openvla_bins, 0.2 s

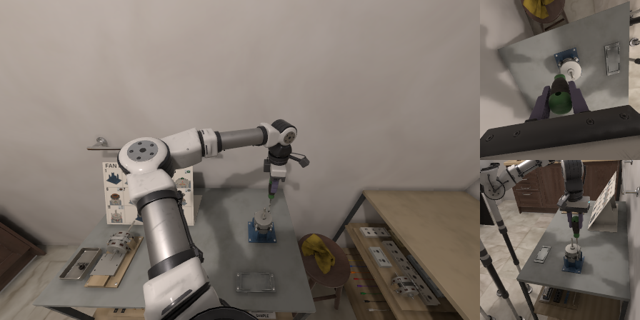R 128 99 612, 0 81 59, -9 58 -81, 31. Base. Camera 707, 0 -81 -58

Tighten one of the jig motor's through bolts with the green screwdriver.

128 129 128 127 127 128 51 128 128 128
